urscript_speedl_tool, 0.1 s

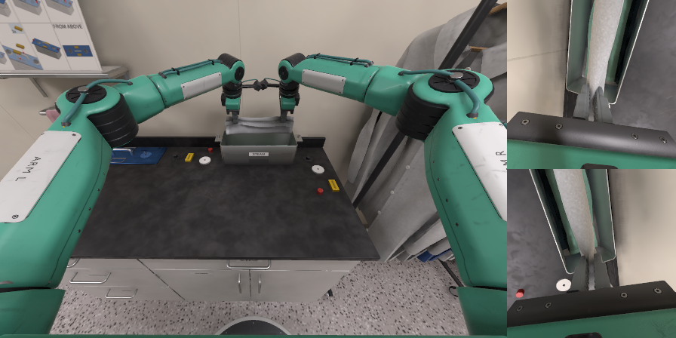R 124 315 677, 0 95 31, 2 -31 95, 9. L -75 317 675, 0 95 30, -2 30 -95, 8. Base. Head 0 41. Camera 538, 0 66 75, 100 0 0

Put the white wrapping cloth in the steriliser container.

speedl(in_tool([0.005, 0.088, 0.070, -0.19, -0.10, 0.05]), a=5) # right
rq_move(241) # right
speedl(in_tool([-0.003, -0.095, 0.077, 0.08, -0.01, 0.01]), a=5) # left
rq_move(245) # left
set_base([0.000, 0.000, 0.00])
set_head([0.00, 0.00])
